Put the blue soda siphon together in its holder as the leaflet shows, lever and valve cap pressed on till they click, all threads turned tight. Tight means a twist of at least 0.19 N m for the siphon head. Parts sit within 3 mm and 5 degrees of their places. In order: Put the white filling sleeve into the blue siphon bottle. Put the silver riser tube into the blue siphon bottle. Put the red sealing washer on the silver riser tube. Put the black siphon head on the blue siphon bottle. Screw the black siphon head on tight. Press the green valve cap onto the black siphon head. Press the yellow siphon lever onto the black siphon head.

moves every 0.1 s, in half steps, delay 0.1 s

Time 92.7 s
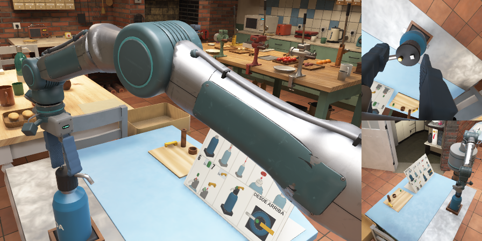C523 R420612416500600500409500542064e493522358

R503498468500386500500
R509496471500386500500
R514494472500388500500
R520496474500388500500
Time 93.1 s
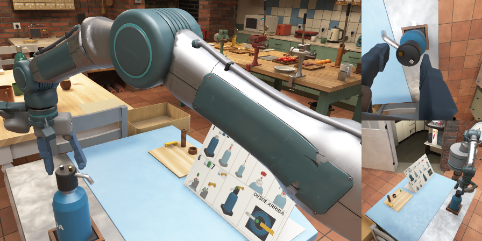C523 R420612410500600501409501459064e493517355

R525498477498386500500
R529498483498386500500
R530498488500388500500
R532496494500392500500
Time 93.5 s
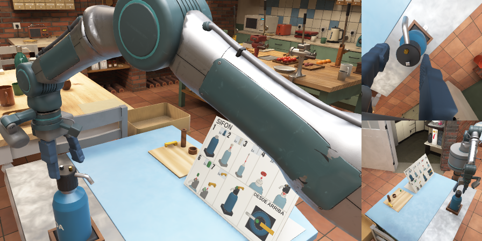C523 R424612406500600500470500404064e497510353

R531498499500400500500
R523514502500426500500
R515532502500452498500
R505534505500476498500
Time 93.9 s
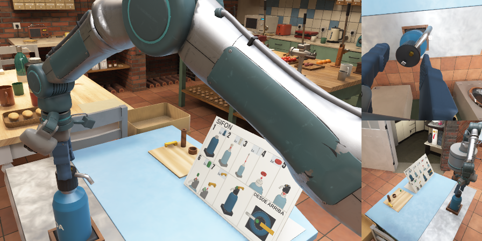C523 R429614406499600500530500405064e498508353

R501526506500494500479
R501510504
hold
hold
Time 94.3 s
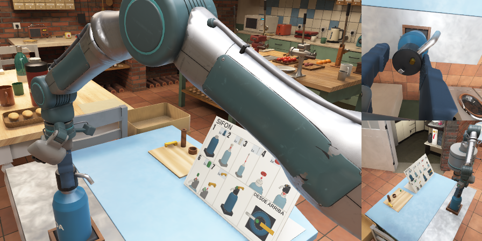C523 R429620407500600500540499408064e497511355

hold
hold
hold
hold
R501496498500514500500
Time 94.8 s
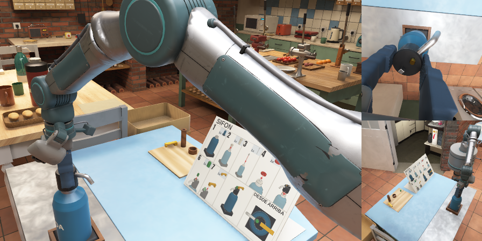C523 R429620407500600500539500408051e497511355

R497496497500534500500
R489496497500564500500
R483496496500590500500
R480496501500604500500
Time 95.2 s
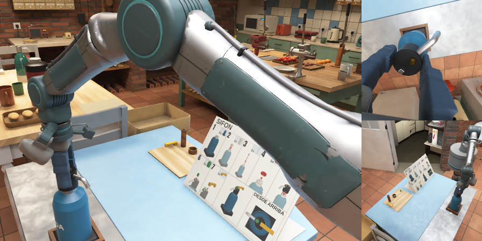C523 R427620407500600500496500400051e496513355

R479496505500610500500
R480498511500614500500
R483498515500614500500
R488498517502612501500
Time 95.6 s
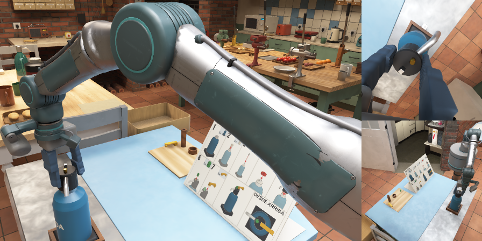C523 R422620409501600499423500436051e493519356

R493498520502612501500
R496496524500614500500
R500496527500614500500
R508496525500614500500
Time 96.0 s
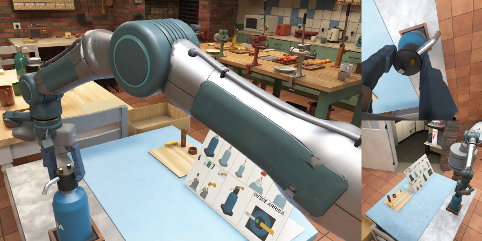C523 R420620413500600499400500505051e492523358

R514496521502614501500
R519496520500614500500
R521496518500612500500
R524496513500612500500
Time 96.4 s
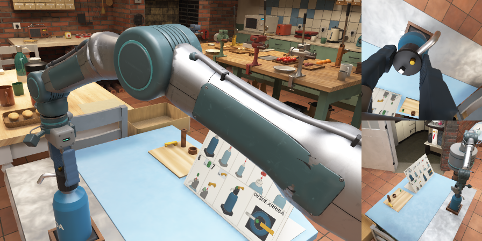C523 R423620418500600500438500579051e493525360

R526498506500612500500
R527498502500610500500
R526496498500600500500
R520496497500576500500
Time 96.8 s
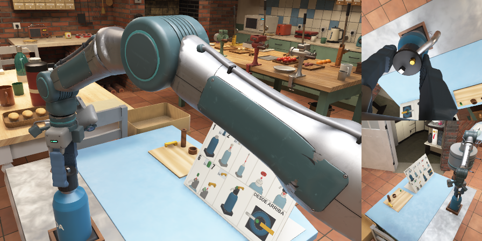C523 R428620419500600500524500597051e496521361

R514496497500548500512
R508496498500524500500
hold
hold
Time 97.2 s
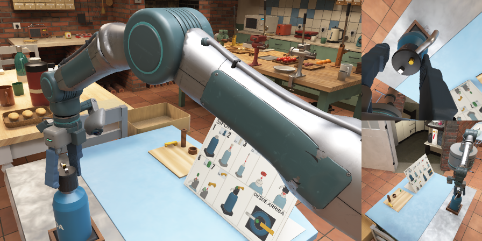C523 R429620419500600500545500589064e497519361

R503494497
R506480501
R507464504
R505460503
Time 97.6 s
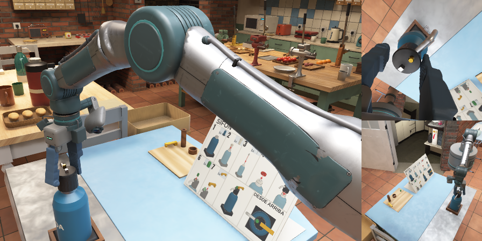C523 R430618420500600500545500589064e497519361

R502468500500498500500
R500482498500484500500
R494492501500466500500
R486498503500436500500
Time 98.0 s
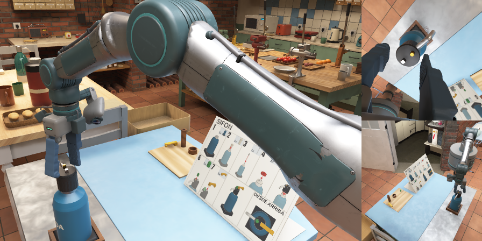C523 R429613420500600500537500593064e498516361

R480498501500408500500
R476496496500394500500
R475496490500388502500
R478496485500386502500
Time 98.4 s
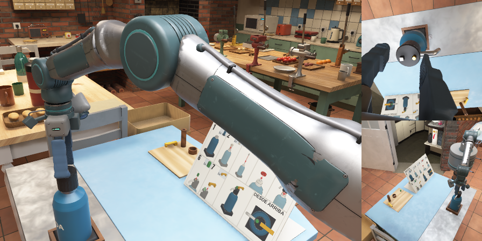C523 R423613420500600500460500592064e495523361

R481498480500384500500
R486498475500384500500
R489498472500386502500
R497494470500386502500
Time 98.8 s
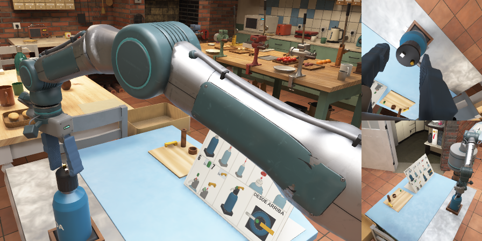C523 R419613415500600500404500529064e492523358

R504496468500386502500
R511496468500386500500
R516496471500386500500
R521496476500384500500
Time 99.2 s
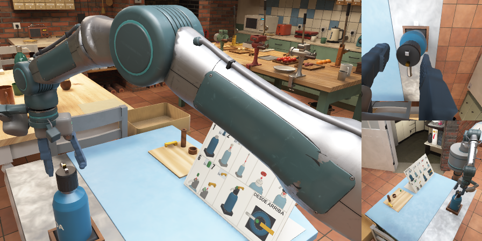C523 R420613410500600500410500456064e493518356

R526496479500384500500
R529496485500386500500
R533498490500386500500
R532498496500386500500
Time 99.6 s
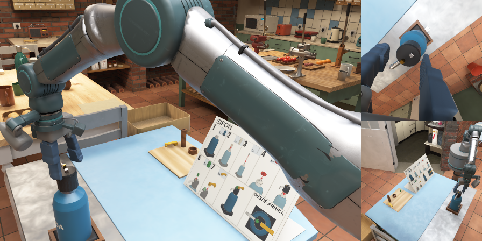C523 R426613406500600501485501401064e497510353

R533496502500386498500
R531496509500386498500
R528496514500384500500
R523496519500384500500
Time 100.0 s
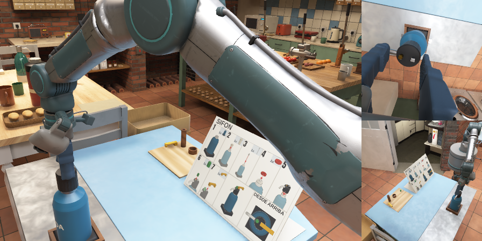C523 R431613407500600500557500418064e499507353

R520496524500386500500
R513498528502386500500
R509498527502386500500
R502496526502390500500
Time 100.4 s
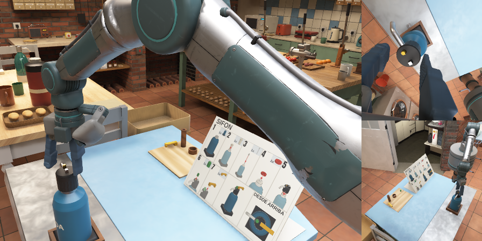C523 R434613413500600500599500489064e501507356

R498500525500398500500
R496516517500422500500
R496532509502450500500
R496534501502476500500
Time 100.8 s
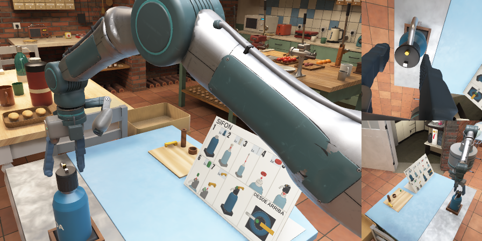C523 R433617417500600500583500556064e499514360

R495524497500494502479
R499510496
hold
R503496497502500500500
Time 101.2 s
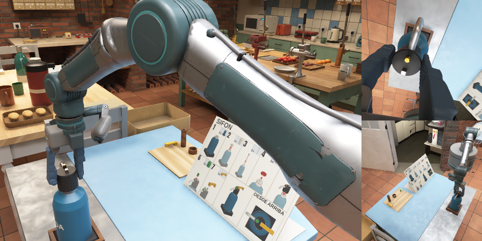C523 R432620417500600500582500558053e498516360

hold
R504496499
hold
hold
R505496497500516500500
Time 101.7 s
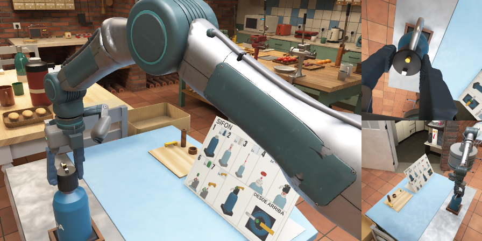C523 R432620417500600500582500558052e498516360

R508496492500536500500
R511496485500564500500
R509496479500590500500
R506496474500606500500
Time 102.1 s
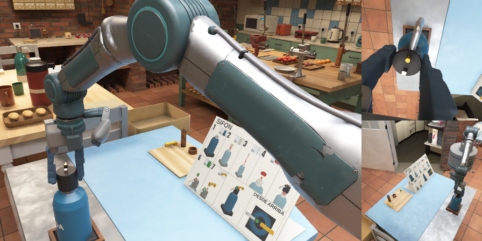C523 R433620416500600500594500534052e499514359

R501498471500612500500
R495498472498614500500
R490498476498616500500
R484498477498616500500
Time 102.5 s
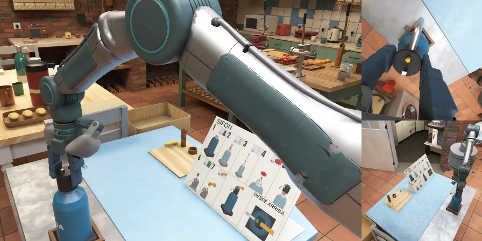C523 R433620410500600501589500454052e498511356

R481498482499614502500
R479498489499614502500
R478498493499614502500
R475498498499614502500
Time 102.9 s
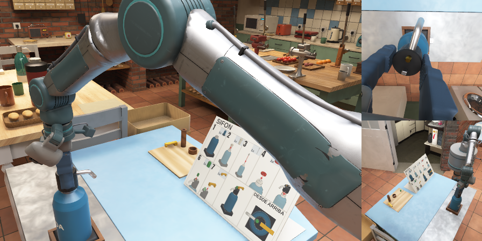C523 R428621407501600500513500401052e495513355

R476498504500614502500
R478498510500614502500
R481498515501616504500
R486498520501616504500
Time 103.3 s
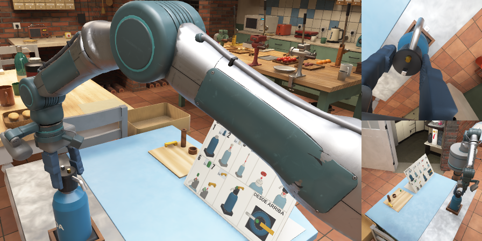C523 R423621408502600500442501419052e493518355

R489496523500614502500
R494496524500614502500
R500496525502614501500
R506496525502614501500
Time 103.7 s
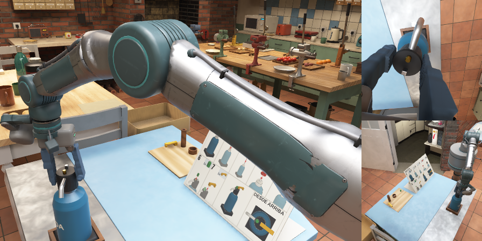C523 R420621412501600499400501491052e492524358

R512496524502614501500
R518496522502616501500
R521496519502616500500
R524496515502614500500
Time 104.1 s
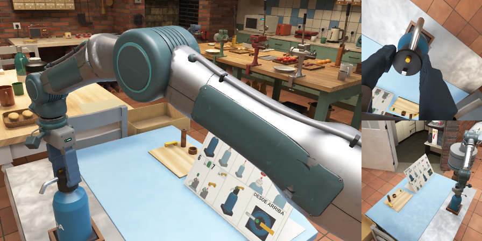C523 R422621418500600499437500577052e493526361

R527496508502614500500
R530496503502610500500
R527496500500602500500
R522496497500576500500
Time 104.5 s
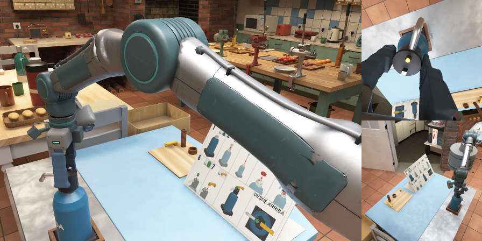C523 R427621420500600500505500600052e495522362

R515496494500548500511
R509496496500524498500
hold
hold
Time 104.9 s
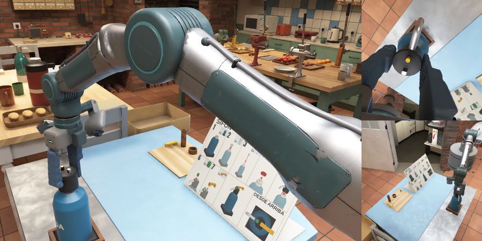C523 R429621419500600500545500589063e497519361

R504496499
R504480501
R505464505500498500500
R501460504500486502500
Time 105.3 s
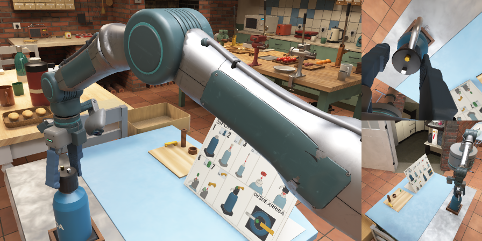C523 R430620420500600500545500589063e497519361

R497468503500466502500
R486480501500436500500
R480492501500412498500
R474498496500396500500
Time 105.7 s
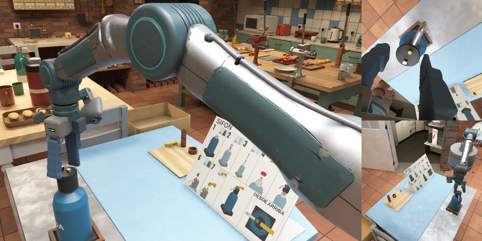C523 R428613421500600500520500598063e497519361

R475498492500390502500
R478496487502388501500
R483498480502386500500
R486498475500386500500
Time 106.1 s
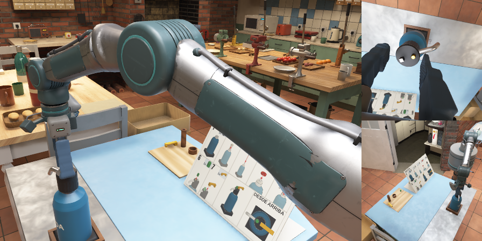C523 R422614419500600500443500582063e494524361

R489496472500388502500
R497496472500388502500
R503496468500388500500
R509498469500388500500
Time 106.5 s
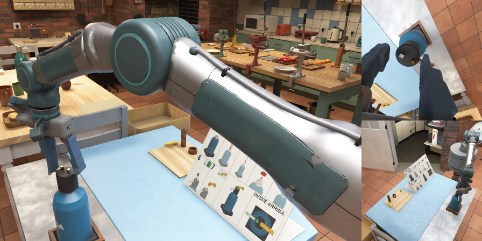C523 R419613414500600501401500512063e493522358

R512496472500386500500
R520496474500386500500
R523496478500388500500
R529496483500388500500
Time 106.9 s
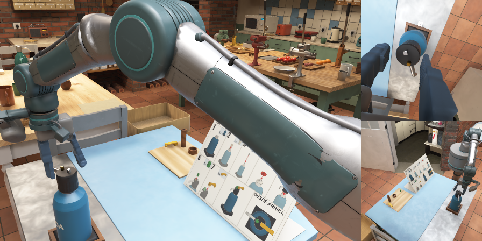C523 R421614408500600501425500433063e494515354

R532496488500388500500
R534496496500388500500
R533496500500386498500
R531496507500386498500
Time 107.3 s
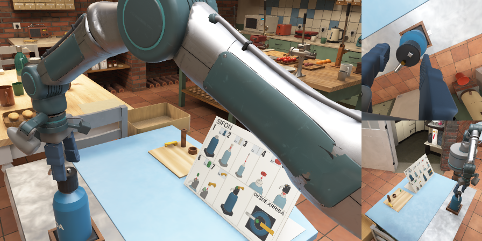C523 R427614406499600501500501400063e497509353

R528498512500388498500
R525498519500388500500
R522496521500386500500
R516496525500386500500
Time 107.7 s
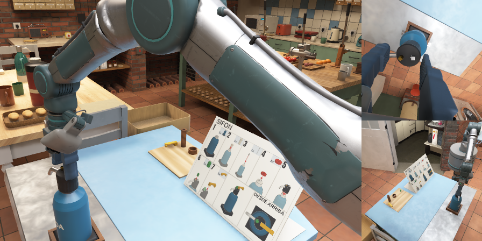C523 R433614409500600500581500442063e500507355

R509496527502388500500
R505498528502392500500
R500498525502400500500
R498498517500426500500
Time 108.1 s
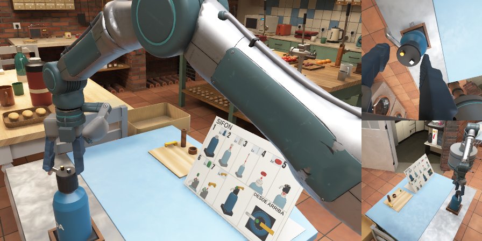C523 R434614415500600500598500520063e500510358

R498498509500454500500
R501516504500478500500
R502532500
R500534498
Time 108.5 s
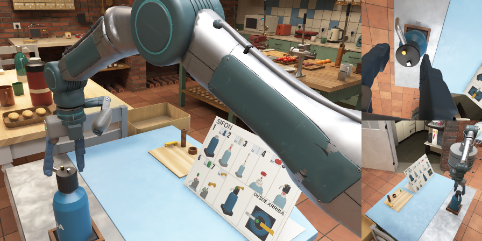C523 R433615417500600499587500549063e500513359

R497524495502500501480
R499510494
hold
R504496499
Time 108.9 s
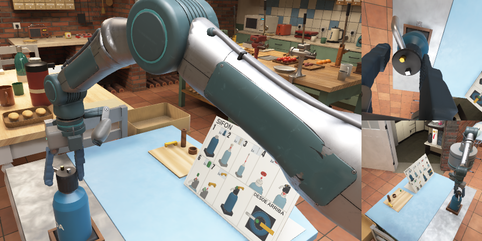C523 R432621417500600500587500549056e498515360

hold
hold
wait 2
R505496495500516500500
R506496492500534500500
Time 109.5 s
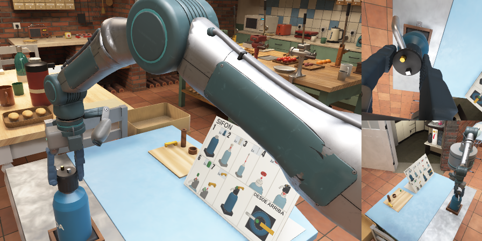C523 R432621416500600500588500548052e498515360

R507496486500562500500
R507496480498588500500
R504498474498604500500
R500498473498610500500
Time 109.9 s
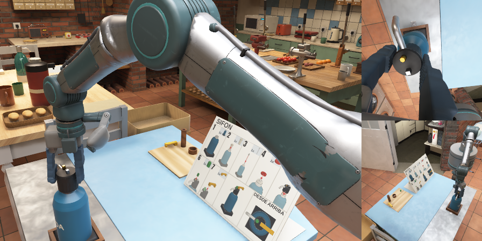C523 R433621413500600501600500497052e499512358

R494498475498612500500
R488498476498612500500
R485498481499612502500
R482498484499612502500
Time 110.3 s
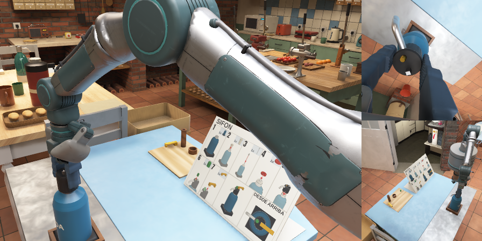C523 R432621409501600500572500431052e498511356

R479496489499612502500
R476496494499614502500
R477496499500614502500
R477496506500612502500
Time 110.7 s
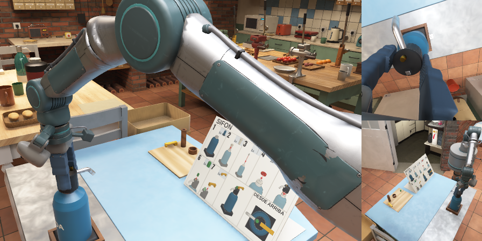C523 R426621407501600500486500401052e494515355

R480496511500612502500
R483496515500612502500
R488498519500612502500
R491496521500612502500
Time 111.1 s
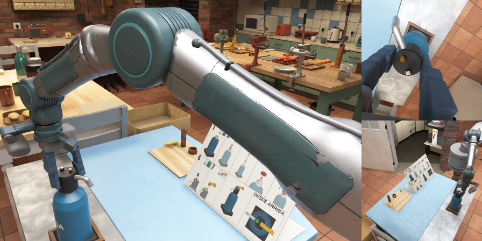C523 R422621409501600499423501436052e492520356

R496496524502612501500
R500496525502612501500
R508496525502612501500
R512496522502610501500
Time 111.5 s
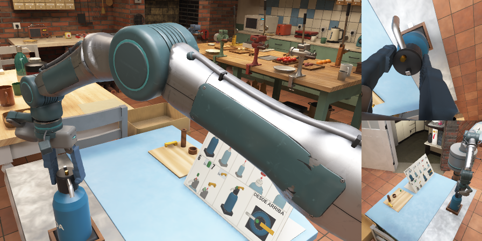C523 R420622414500600499401501515052e492525359

R515496519502602500500
R516496515502590500500
R515496509502568500500
R512496505500550500500
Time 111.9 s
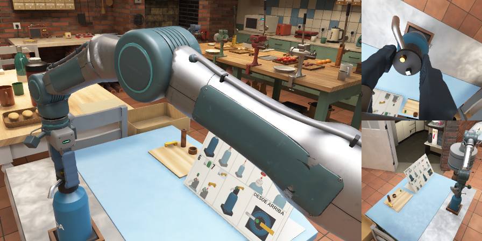C523 R423622418500600500444500583052e493526361

R511496503500540500500
R511496501500538500500
R511496501502538500500
R511496501500536500500
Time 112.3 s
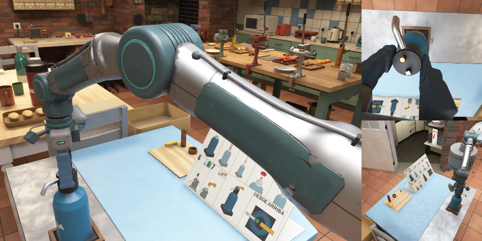C523 R425622419500600500471500596052e494525362

R511496501500534500500
R510496500500528500500
R508496500500518500500
hold
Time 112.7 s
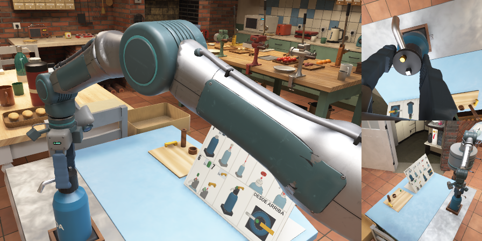C523 R426622420500600500491500600052e495524362

hold
R504496499500502500512
hold
hold
hold
